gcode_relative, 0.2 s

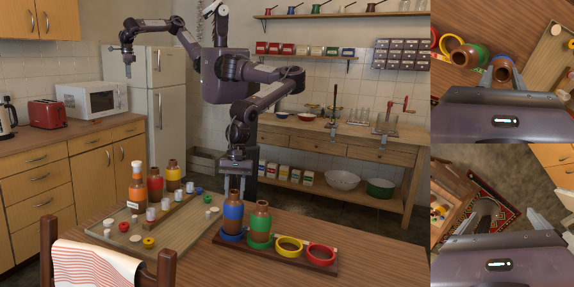R 488 -337 495, 0 0 -100, 0 -100 0, 110. L 230 648 178, 11 22 -97, 89 -45 0, 39. Base. Camera 613 1502 646, -33 -90 -29, -94 33 3

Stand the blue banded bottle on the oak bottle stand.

T2 G91 G1 X1.0 Y1.8 Z-3.3 A0.0 B0.0 C0.0 S29.5
